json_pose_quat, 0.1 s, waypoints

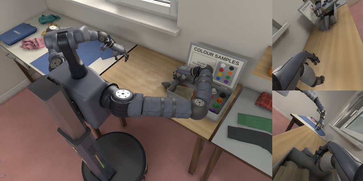R 539 -248 102, 2 36 -93, 4 93 36, 0, tips 17 44 122, 24 58 125, 6 57 124, -10 43 56, -22 42 51. L 501 201 102, 0 -1 -100, -54 84 0, 46, tips 15 -16 124, 24 -77 125, 6 -77 125, -10 -41 65, -21 -39 59. Base. Camera -259 -649 1006, 47 47 -75, 61 -79 -11
{"right": {"position": [0.539, -0.248, 0.102], "rotation": [0.005, 0.021, 0.983, 0.183], "gripper": 0.000, "thumb": [0.017, 0.044, 0.122], "index": [0.024, 0.058, 0.125], "middle": [0.006, 0.057, 0.124], "ring": [-0.010, 0.043, 0.056], "little": [-0.022, 0.042, 0.051]}, "left": {"position": [0.501, 0.201, 0.102], "rotation": [0.002, 0.284, -0.959, 0.003], "gripper": 0.046, "thumb": [0.015, -0.016, 0.124], "index": [0.024, -0.077, 0.125], "middle": [0.006, -0.077, 0.125], "ring": [-0.010, -0.041, 0.065], "little": [-0.021, -0.039, 0.059]}, "base": [0.000, 0.000, 0.000]}

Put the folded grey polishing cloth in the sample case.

{"right": {"position": [0.538, -0.264, 0.095], "rotation": [0.005, 0.022, 0.984, 0.179], "thumb": [0.017, 0.057, 0.116], "index": [0.022, 0.050, 0.122], "middle": [0.005, 0.049, 0.120], "ring": [-0.011, 0.043, 0.056], "little": [-0.021, 0.042, 0.051]}, "left": {"position": [0.500, 0.202, 0.102], "thumb": [0.015, -0.015, 0.124], "little": [-0.021, -0.039, 0.058]}}
